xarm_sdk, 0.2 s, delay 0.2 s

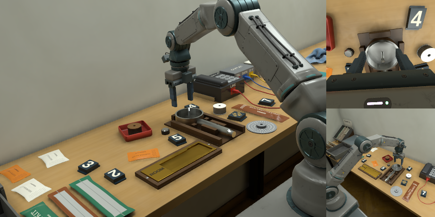R 693 -150 87, 0 -1 -100, 0 -100 1, 68. Camera -254 667 571, 74 -56 -38, -63 -77 -8
arm.set_servo_cartesian([692.9, -149.8, 87.2, 179.6, -0.2, 0.0])
arm.set_gripper_position(527)

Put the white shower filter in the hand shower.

arm.set_servo_cartesian([664.9, -242.0, 87.4, 179.5, -0.1, 0.0])
